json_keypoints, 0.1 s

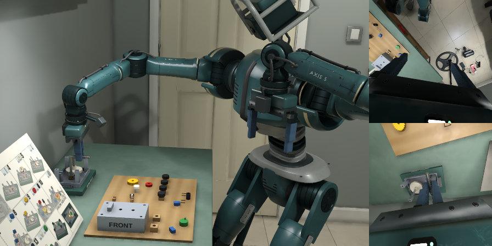R 554 -333 129, -7 -9 -99, 64 76 -11, 10. L 308 248 314, 0 0 -100, 0 100 0, 110. Base. Camera 1094 943 671, -58 -76 -30, -80 59 3
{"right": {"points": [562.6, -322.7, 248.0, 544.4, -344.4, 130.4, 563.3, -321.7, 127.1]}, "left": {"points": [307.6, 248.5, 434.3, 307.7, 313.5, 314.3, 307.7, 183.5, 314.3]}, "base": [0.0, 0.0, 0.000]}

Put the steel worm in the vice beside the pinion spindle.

{"right": {"points": [582.8, -356.0, 236.9, 565.9, -377.2, 119.6, 578.9, -361.6, 116.7]}, "left": {"points": [307.7, 248.6, 434.1, 307.6, 313.6, 314.1, 307.7, 183.6, 314.2]}, "base": [-0.1, -0.2, 0.000]}
